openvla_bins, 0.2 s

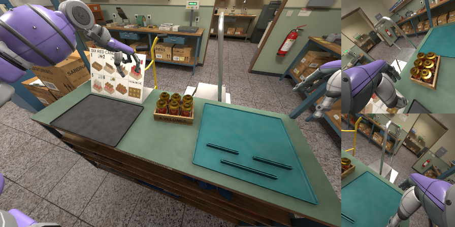R 380 -37 316, 0 70 72, 33 -68 66, 96, tips 15 -12 123, 21 106 124, 4 106 125, -13 107 122. L -181 -186 509, 0 69 72, -73 49 -47, 52, tips 15 -13 124, 24 -80 126, 6 -80 125, -10 -40 66. Base. Camera 508, 0 -70 -72

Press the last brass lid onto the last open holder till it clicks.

128 128 128 128 128 128 255 128 128 128 128 128 128 128 128 128 128 128 128 93 122 117 127 130 130 138 128 128 128 128 128 128 128 128 128 128 128 128 128 128 128
